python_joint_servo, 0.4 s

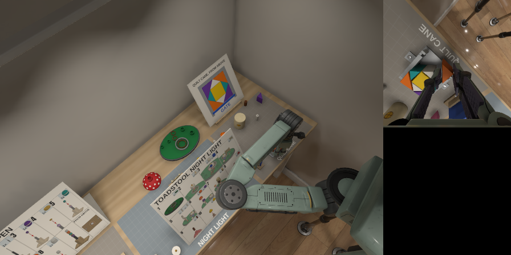R joints -45 98 79 142 76 91 44, 487 -135 55, 0 0 -100, -62 78 0, 26. Torso joints 613. Base. Camera 392 419 1119, 40 -33 -86, -76 -63 -11
arm.servo_j([-0.783, 1.705, 1.372, 2.475, 1.330, 1.587, 0.765])
arm.gripper.move(0.026)
torso.move(0.613)
base.move(0.000, 0.000, 0.000)

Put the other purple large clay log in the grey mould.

arm.servo_j([-0.766, 1.748, 1.274, 2.418, 1.230, 1.629, 0.775])
arm.gripper.move(0.044)
